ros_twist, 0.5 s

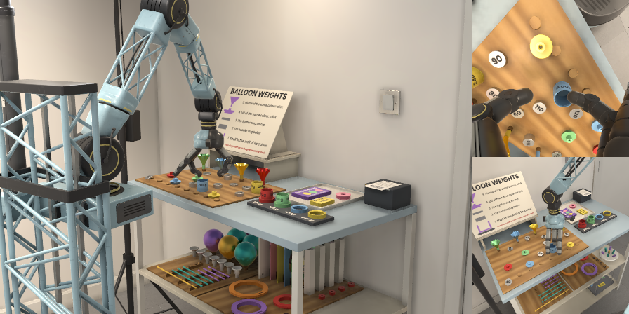R 637 33 79, 0 0 -100, -55 84 0, 56, tips 0 -40 163, 30 125 157, 0 39 165, -30 124 157. Camera -1037 -1296 584, 79 57 -20, 58 -81 -1

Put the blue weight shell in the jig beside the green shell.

twist: {linear: {x: 0.004, y: 0.074, z: -0.012}, angular: {x: 0.00, y: 0.00, z: 0.00}}
gripper: {position: 0.056}
thumb: {thumb_x: 0.000, thumb_y: 0.000, thumb_z: 0.000}
index: {index_x: 0.000, index_y: 0.000, index_z: 0.000}
middle: {middle_x: 0.000, middle_y: 0.000, middle_z: 0.000}
ring: {ring_x: 0.000, ring_y: 0.000, ring_z: 0.000}
